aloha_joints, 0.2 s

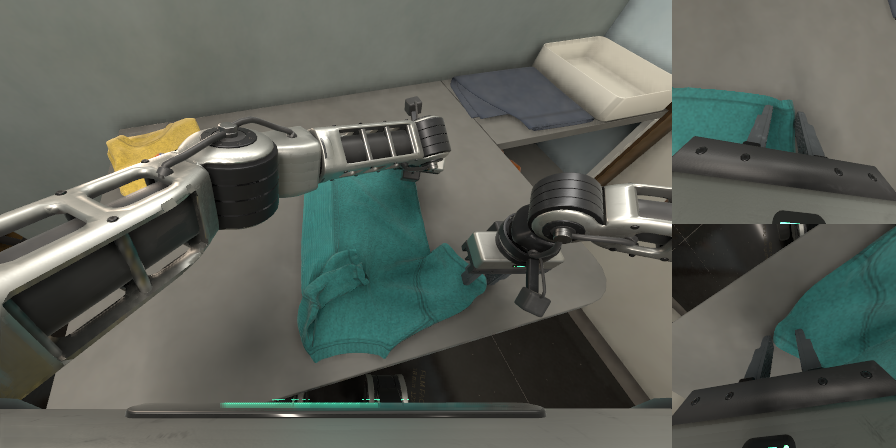R joints 62 69 -91 130 -118 75 -115, 302 -249 794, 4 0 -100, 0 100 0, 32. L joints 70 -20 -97 40 -137 57 67, 570 -157 798, 58 -10 -81, -18 -98 0, 32. Torso joints 385. Base. Head 0 56. Camera 110 1 1246, 56 0 -83, 0 -100 0
[1.214, -0.350, -1.692, 0.697, -2.392, 0.994, 1.166, 0.29, 1.075, 1.206, -1.584, 2.277, -2.055, 1.313, -2.005, 0.29, 0.385, 0.000, 0.000, 0.000, -0.001, 0.980]

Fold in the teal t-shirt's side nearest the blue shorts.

[1.212, -0.349, -1.693, 0.693, -2.392, 0.989, 1.164, 0.26, 1.071, 1.193, -1.589, 2.274, -2.068, 1.321, -1.993, 0.26, 0.384, 0.000, 0.000, 0.000, -0.001, 0.978]
